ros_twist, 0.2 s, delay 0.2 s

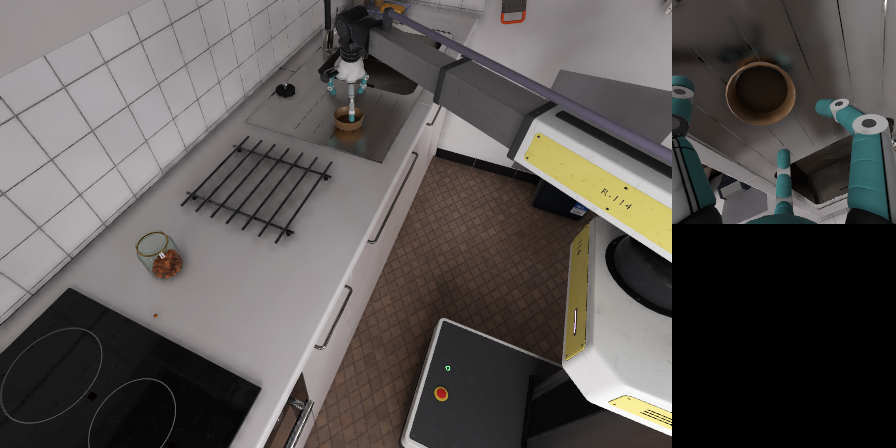R 808 -457 993, 11 -18 -98, 50 -84 21, 116, tips 0 -102 135, 42 24 147, -42 24 147. Camera 403 500 1641, 27 -56 -78, -91 -42 -1

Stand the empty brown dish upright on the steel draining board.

twist: {linear: {x: 0.000, y: 0.000, z: 0.100}, angular: {x: 0.00, y: 0.00, z: 0.00}}
gripper: {position: 0.121}
thumb: {thumb_x: 0.000, thumb_y: -0.022, thumb_z: -0.015}
index: {index_x: 0.000, index_y: 0.000, index_z: 0.000}
middle: {middle_x: 0.000, middle_y: 0.000, middle_z: 0.000}
